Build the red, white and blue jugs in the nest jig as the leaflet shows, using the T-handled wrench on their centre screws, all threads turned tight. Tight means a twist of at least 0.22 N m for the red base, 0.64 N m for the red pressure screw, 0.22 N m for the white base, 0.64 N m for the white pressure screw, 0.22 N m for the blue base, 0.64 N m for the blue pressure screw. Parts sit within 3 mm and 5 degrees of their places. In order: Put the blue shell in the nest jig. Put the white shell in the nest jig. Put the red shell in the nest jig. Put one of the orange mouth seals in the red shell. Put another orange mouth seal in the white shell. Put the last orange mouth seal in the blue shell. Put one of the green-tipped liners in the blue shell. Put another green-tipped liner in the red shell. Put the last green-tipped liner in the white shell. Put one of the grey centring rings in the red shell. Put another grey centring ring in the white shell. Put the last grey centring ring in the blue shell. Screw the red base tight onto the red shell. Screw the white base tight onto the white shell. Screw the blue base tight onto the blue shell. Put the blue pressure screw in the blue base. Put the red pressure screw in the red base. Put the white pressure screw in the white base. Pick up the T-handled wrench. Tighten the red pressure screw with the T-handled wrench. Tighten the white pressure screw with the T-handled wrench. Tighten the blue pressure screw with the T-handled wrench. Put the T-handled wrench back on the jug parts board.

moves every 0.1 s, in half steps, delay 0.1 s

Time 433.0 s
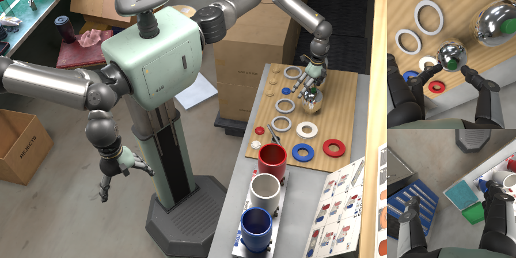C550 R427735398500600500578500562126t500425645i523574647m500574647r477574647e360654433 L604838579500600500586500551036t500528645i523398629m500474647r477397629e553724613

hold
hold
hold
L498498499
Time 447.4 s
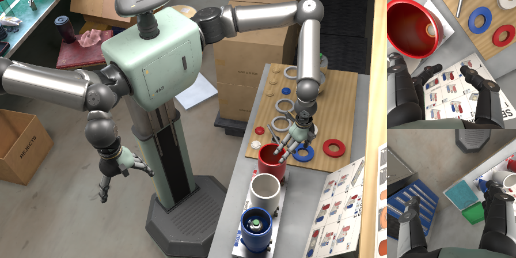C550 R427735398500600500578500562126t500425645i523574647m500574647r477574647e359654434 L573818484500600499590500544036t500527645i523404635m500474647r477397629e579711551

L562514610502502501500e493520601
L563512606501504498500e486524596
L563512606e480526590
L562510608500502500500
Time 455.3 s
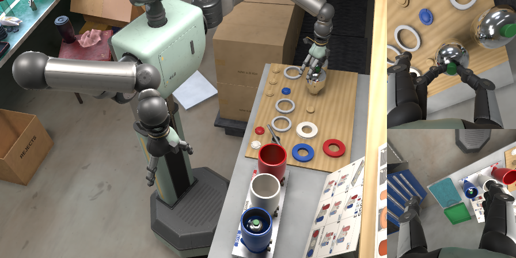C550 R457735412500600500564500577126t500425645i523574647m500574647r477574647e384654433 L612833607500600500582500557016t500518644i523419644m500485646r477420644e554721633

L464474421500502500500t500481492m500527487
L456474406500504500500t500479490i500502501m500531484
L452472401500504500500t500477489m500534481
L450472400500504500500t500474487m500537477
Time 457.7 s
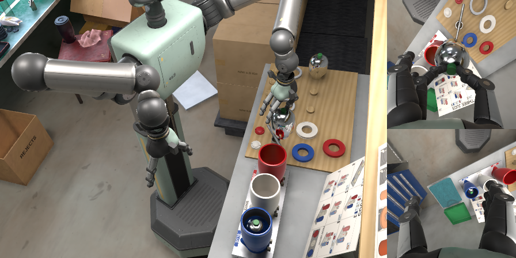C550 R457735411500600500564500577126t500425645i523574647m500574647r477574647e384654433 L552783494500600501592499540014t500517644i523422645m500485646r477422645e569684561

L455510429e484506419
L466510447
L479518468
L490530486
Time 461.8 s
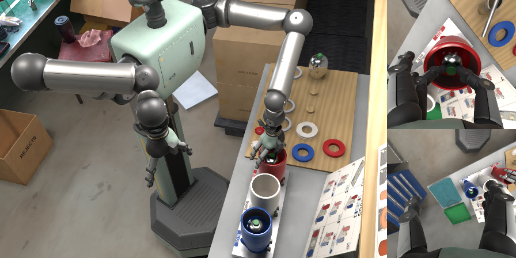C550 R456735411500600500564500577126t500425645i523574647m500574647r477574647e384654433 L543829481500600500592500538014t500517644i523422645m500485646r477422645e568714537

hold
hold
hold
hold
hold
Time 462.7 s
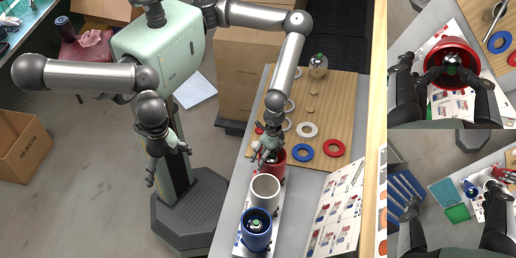C550 R456735411500600500564500577126t500425645i523574647m500574647r477574647e384654433 L544829481500600500585500553014t500517644i523422645m500485646r477422645e568716537

L501500504498556499500
L501500504499564497500
L499498502501526498500
L499500504500474500500
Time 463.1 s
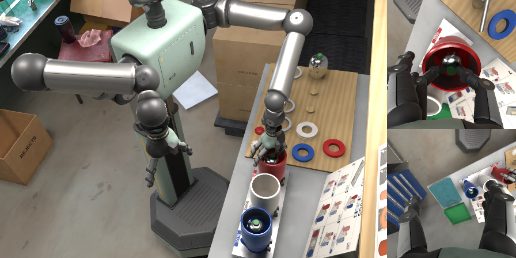C550 R456735411500600500564500577126t500425645i523574647m500574647r477574647e384654433 L544830481500600500597500522014t500517644i523422645m500485646r477422645e568715536

L499500504500444500500
L501500503500436500500
L501502503500472500500
L499502502500526500500
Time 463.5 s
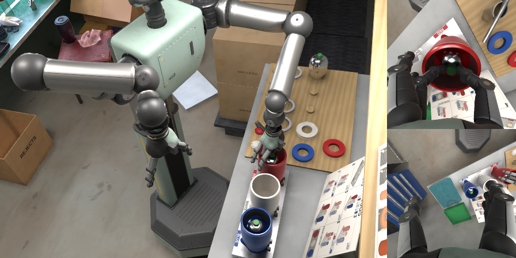C550 R456735411500600500564500577126t500425645i523574647m500574647r477574647e384654433 L544830481500600500585500553014t500517644i523422645m500485646r477422645e569718538

L499500504501556498500
L499500502500564500500
L501500504500528500500
L501500504501476498500
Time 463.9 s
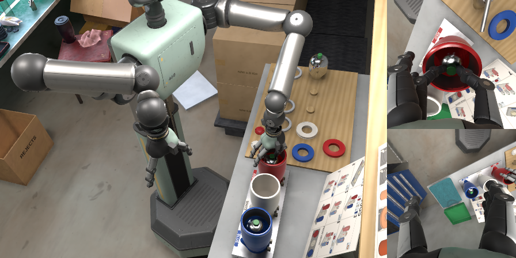C550 R456735411500600500564500577126t500425645i523574647m500574647r477574647e384654433 L544830481499600500597500522014t500517644i523422645m500485646r477422645e568716537

L501500504501464498500
L501500504500480500500
hold
hold
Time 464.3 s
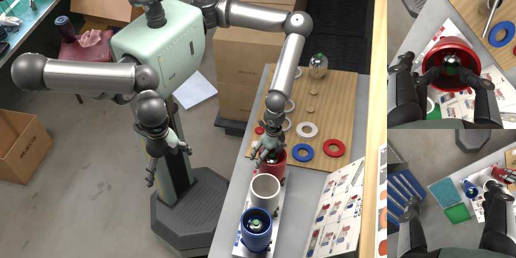C550 R456735411500600500564500577126t500425645i523574647m500574647r477574647e384654433 L544830481499600500592501538014t500517644i523422645m500485645r477422645e569718538

Lt500483493m500526488
L500500500t500496499m500507498
L499500502t500501500m500500501
Lm500499500
hold
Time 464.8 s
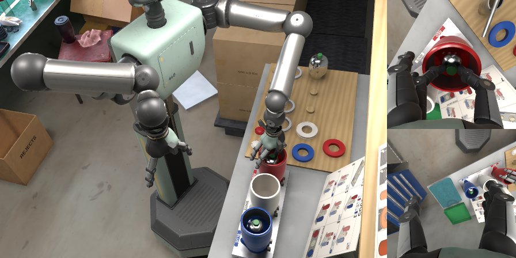C550 R456735411500600500564500577126t500425645i523574647m500574647r477574647e384654433 L544830481500600500592500538018t500520644i523422645m500483646r477422645e569718538

L501500504t500500499m500499500
L499488504t500503499m500497500
L499474504t500508500i500490495m500491500r500490495
L502466507t500509500i500486492m500491500r500486492
L505468516t500506501i500486492m500494501r500483490
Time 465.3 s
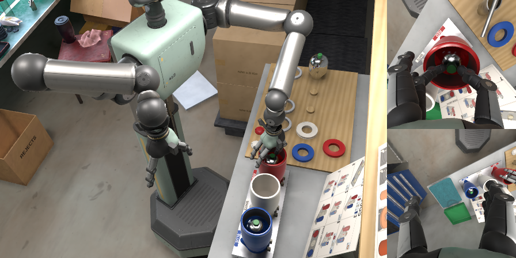C550 R456735411500600500564500577126t500425645i523574647m500574647r477574647e384654433 L544826481500600500592500539028t500523644i523418643m500478646r477418643e569715539

L517472539i500487491r500485490
L530474564i500488491r500489492
L543476589i500491493r500493495e525474588
L552476607i500494495r500496497e522472608
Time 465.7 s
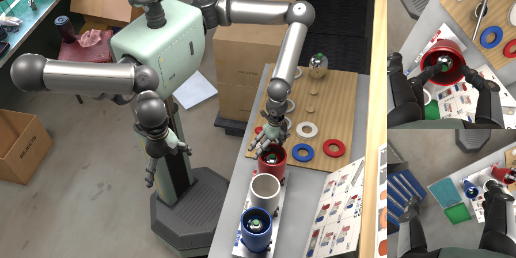C550 R456735411500600500564500577126t500425645i523574647m500574647r477574647e384654433 L549821491500600500592500538036t500528645i523402633m500474647r477401632e574710553

L554478614e517478619
L552480613e508486620
L553480611
L553484611e490512629
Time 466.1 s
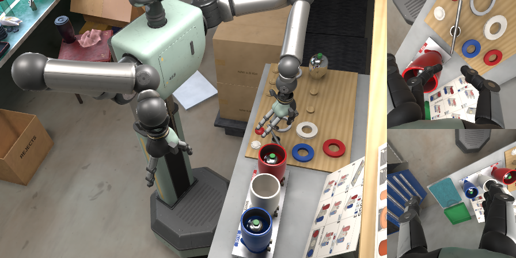C550 R457735412500600500564500577126t500425645i523574647m500574647r477574647e384654433 L561816514500600500592500538036t500528645i523398629m500474647r477398629e576707580

L554490614e480522634
L554496614e471520619
L553506611e465518604
L553518611
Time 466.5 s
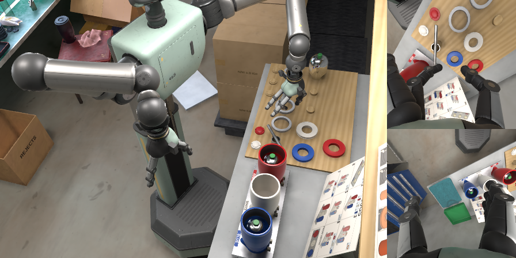C550 R457735412500600500564500577126t500425645i523574647m500574647r477574647e384655433 L573814539499600500592501538036t500528645i523398629m500474647r477398629e570711608

L550528606
L551532609501500498500
L551528609
L551524609
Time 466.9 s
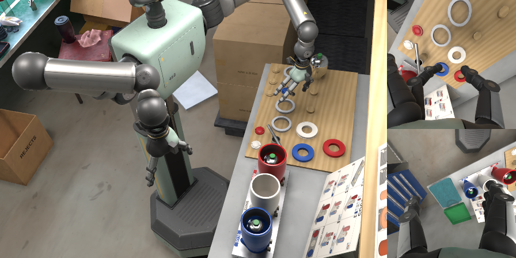C550 R457735412500600500564500577126t500425645i523574647m500574647r477574647e384655433 L585821563500600500592501538036t500528645i523398629m500474647r477398629e560717626

L553516609
L553510609
L553510611
L552508613
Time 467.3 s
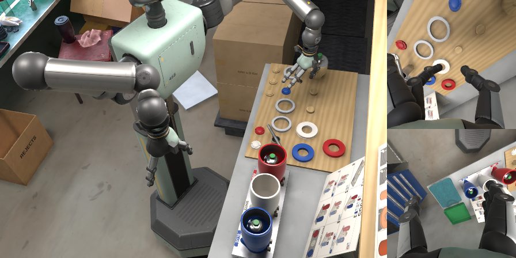C550 R457735412500600500564500577126t500425645i523574647m500574647r477574647e384655433 L597824587499600500592501538036t500528645i523398629m500474647r477398629e551721636

L553506609
L553506609
L553506611
L551504609
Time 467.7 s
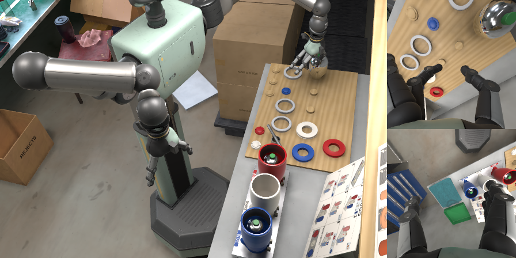C550 R457735412500600500564500577126t500425645i523574647m500574647r477574647e384655433 L609826611499600499592501538036t500528645i523398629m500474647r477398629e549722638

L548504601
L543504589
L534504572
L525504554
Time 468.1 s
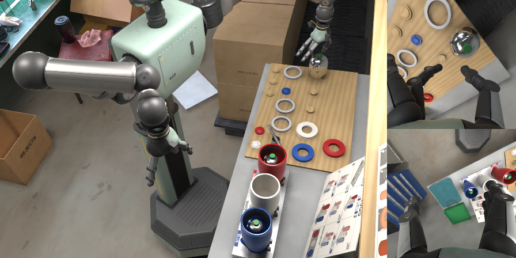C550 R457735412500600500564500577126t500425645i523574647m500574647r477574647e384655433 L620828632499600499592501538036t500528645i523398629m500474647r477398629e554722633

L516502536
L508502521
L501500511
hold
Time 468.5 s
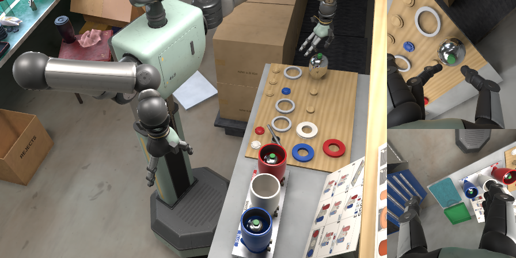C550 R457735412500600500564500577126t500425645i523574647m500574647r477574647e384655433 L623829639500600500592500538036t500528645i523398629m500474647r477398629e557723630

hold
hold
hold
hold
L497498497
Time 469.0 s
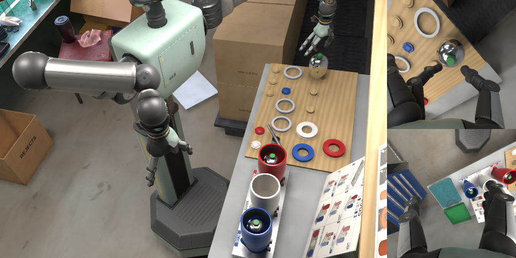C550 R457735412500600500564500577126t500425645i523574647m500574647r477574647e384655433 L623829639500600500592500538036t500528645i523398629m500474647r477398629e557723630

L495498496
L495498496
hold
hold
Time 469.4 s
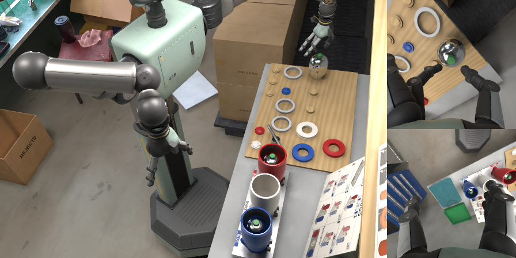C550 R457735412500600500564500577126t500425645i523574647m500574647r477574647e384655433 L623829639500600500592500538036t500528645i523398629m500474647r477398629e556723630

L494510498
L492526498
L492536499
L494538500
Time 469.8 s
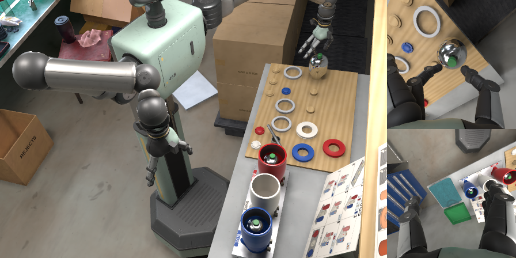C550 R457735412500600500564500577126t500425645i523574647m500574647r477574647e384655433 L622834639500600500592500538036t500528645i523398629m500474647r477398629e557724629

L496530501
L497516501
L496504499
L496500499
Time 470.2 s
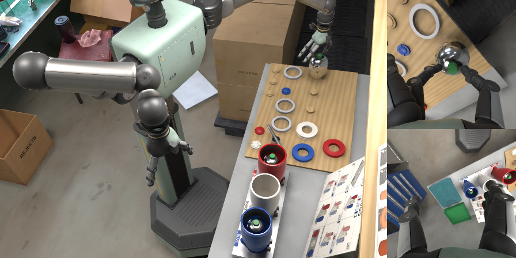C550 R457735412500600500564500577126t500425645i523574647m500574647r477574647e384655433 L622839639500600500592500538036t500528645i523398629m500474647r477398629e559726627

hold
hold
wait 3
L497498501t500497500m500504500
L499498502t500493500m500508500
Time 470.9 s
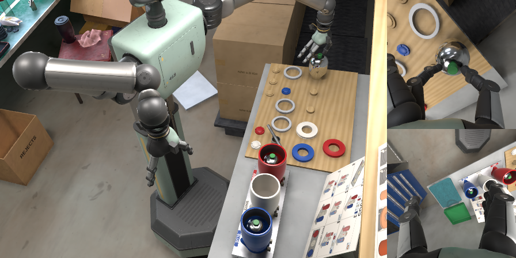C550 R457735412500600500564500577126t500425645i523574647m500574647r477574647e384655433 L622839639500600500592500538035t500528645i523398629m500475647r477398629e559726627

Lt500490500m500510500
Lt500489500m500506500
Lt500495500m500506500
Lt500496498m500508497
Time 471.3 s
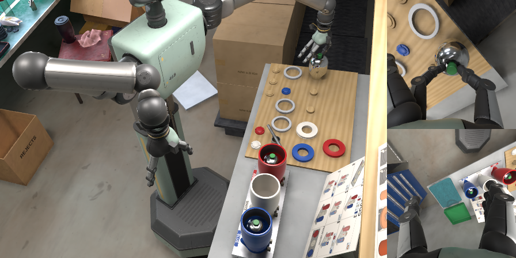C550 R457735412500600500564500577126t500425645i523574647m500574647r477574647e384655433 L622839639500600500592500538020t500519645i523398629m500482647r477398629e559726627

Lt500487494i500505504m500524489r500503502
Lt500477488i500506505m500536479r500506505
L498498499t500474486i500506505m500537477r500506505
Lt500474487i500506505m500537478r500506505
L498494499i500506505r500506505
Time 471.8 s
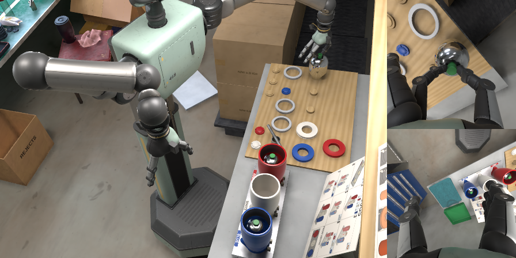C550 R457735412500600500564500577126t500425645i523574647m500574647r477574647e384655433 L623840639500600500592500538015t500518644i523403634m500486645r477403634e559726626

L498482499i500507505r500507505
L496470499i500507504r500506504
L495464496i500507504
L491464489i500507504r500504502
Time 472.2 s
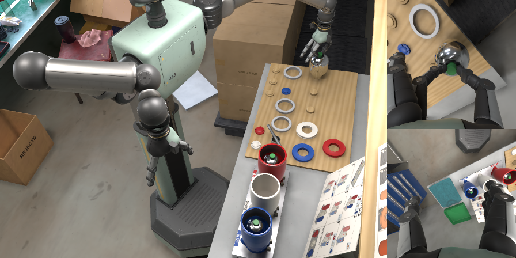C550 R457735412500600500564500577126t500425645i523574647m500574647r477574647e384655433 L622836639500600500592500538015t500518644i523412640m500486645r477411640e557724629

L482468465i500507504r500504502
L469474438i500506503r500504502
L459480418i500504502r500505502
L452482407
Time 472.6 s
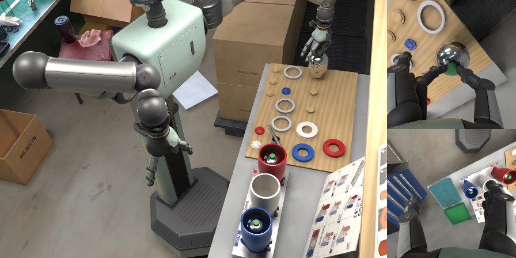C550 R457735412500600500564500577126t500425645i523574647m500574647r477574647e384655433 L618831629500600500592500538015t500518644i523419644m500486645r477415642e552722635

L451482403i500503501r500505502
L451484403
L452484401
L450484400r500502501
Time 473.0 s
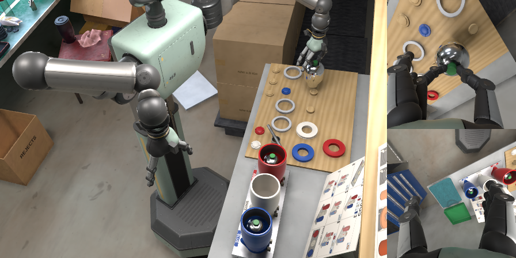C550 R457735412500600500564500577126t500425645i523574647m500574647r477574647e384655433 L608828608500600500592500538014t500518644i523422645m500486645r477421644e550722638

L452484401
L451484403
L451482403
L450480400
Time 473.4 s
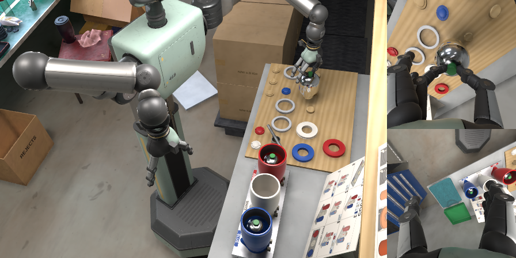C550 R457735412500600500564500577126t500425645i523574647m500574647r477574647e384655433 L598825587500600500592500539015t500518644i523423645m500486645r477422645e553721634

L452480401
L451480403e540492454
L451476405e542490446
L453474403
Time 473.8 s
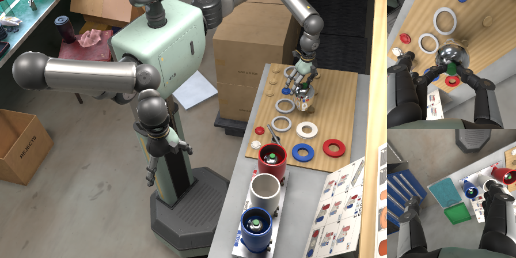C550 R457735412500600500564500577126t500425645i523574647m500574647r477574647e384654433 L588821566500600500592500538015t500518644i523423645m500486645r477422645e561720625

L453470405
L453464405
L456458408e538482426
L457452411e534462419
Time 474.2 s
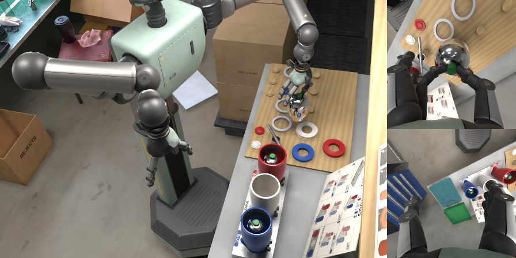C550 R457735412500600500564500577126t500425645i523574647m500574647r477574647e384654433 L578815545500600500592500538015t500518644i523423645m500486645r477422645e569718610

L458444415e530442413
L462436421e521434414
L465426426e512426424
L466424430e503426425
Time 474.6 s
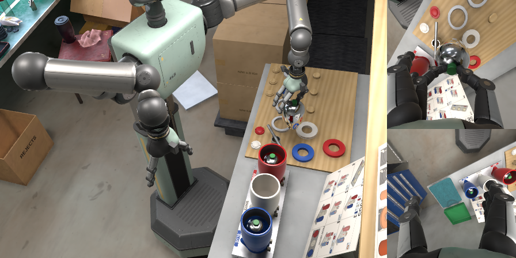C550 R457735412500600500564500577126t500425645i523574647m500574647r477574647e384654433 L570802526500600500592500539014t500518644i523423645m500486645r477422645e574704593

L466424430e495422423
L467428426e491434422
L463440419e491454415
L459454411e485454407
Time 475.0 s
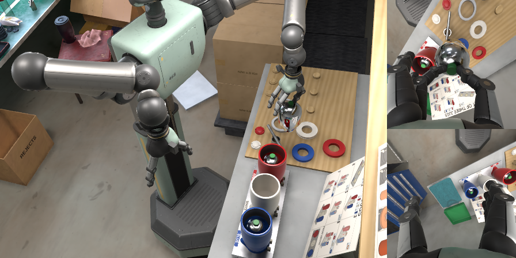C550 R456735412500600500564500577126t500425645i523574647m500574647r477574647e384654433 L562787510500600500592500539014t500518644i523423645m500486645r477422645e572690576

L456470406e478454398
L454482406e475470395
L451488403
L453494403
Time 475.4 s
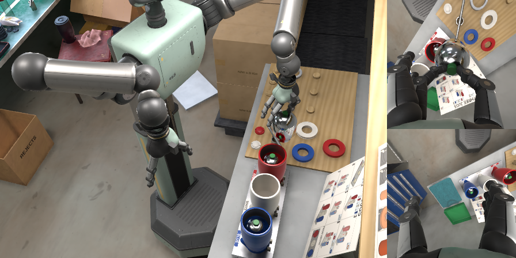C550 R457735411500600500564500577126t500425645i523574647m500574647r477574647e384654433 L553781489500600500592500538014t500518644i523423645m500486645r477422645e567683554

L453498403
L454502406
L454506406e453508403
L454510408
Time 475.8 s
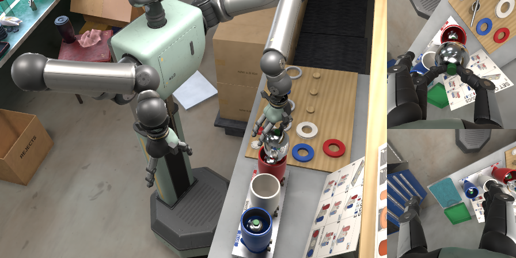C550 R456735411500600500564500577126t500425645i523574647m500574647r477574647e384654433 L543782468500600500592500539014t500518644i523423645m500486645r477422645e558685533

L458510415
L463510425
L472510443
L479512460
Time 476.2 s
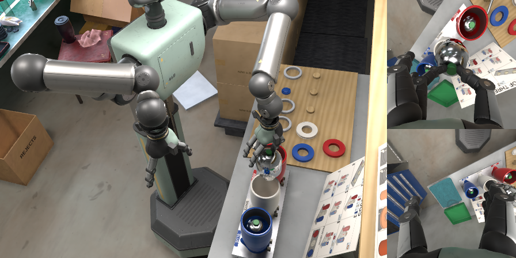C550 R456735411500600500564500577126t500425645i523574647m500574647r477574647e384654433 L534785449500600500592500538014t500518644i523423645m500486645r477422645e548689517

L491526482
L497546497
L499572504
L499590504
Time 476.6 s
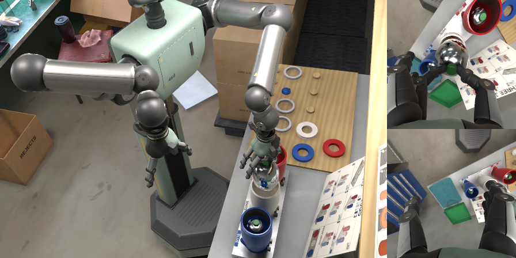C550 R456735411500600500564500577126t500425645i523574647m500574647r477574647e384654433 L532793445500600500592500538014t500518644i523423645m500486645r477422645e547696513

L499596502
L499594502
L499578504
L498560506
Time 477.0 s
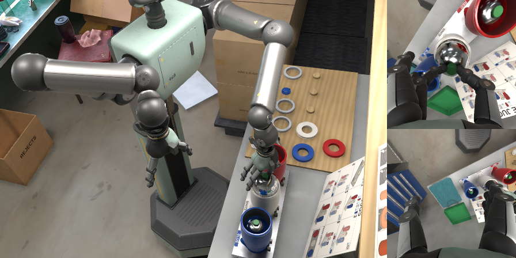C550 R456735411500600500564500577126t500425645i523574647m500574647r477574647e384654433 L532814445500600500592500538014t500518644i523423645m500486645r477422645e547709509

L499536504
L499520504
L501508504
hold
